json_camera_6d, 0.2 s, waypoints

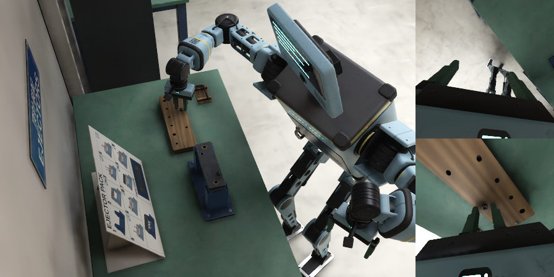R -109 -130 2000, 2 63 77, -96 -20 19, 27. L 392 284 1355, 2 63 77, -74 -51 44, 110. Base. Camera 1510, -1 -64 -77
{"right": {"position": [-0.109, -0.130, 2.000], "rotation": [-0.275, 0.748, -0.604, -0.961, -0.202, 0.187], "gripper": 0.027}, "left": {"position": [0.392, 0.284, 1.355], "rotation": [-0.671, 0.585, -0.457, -0.741, -0.508, 0.438], "gripper": 0.110}, "base": [0.000, 0.000, 0.000]}

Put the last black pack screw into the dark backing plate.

{"right": {"position": [-0.109, -0.126, 2.005], "rotation": [-0.275, 0.748, -0.605, -0.961, -0.202, 0.187], "gripper": 0.027}, "left": {"position": [0.392, 0.284, 1.355], "rotation": [-0.671, 0.585, -0.457, -0.741, -0.508, 0.438], "gripper": 0.110}, "base": [0.000, 0.000, 0.000]}
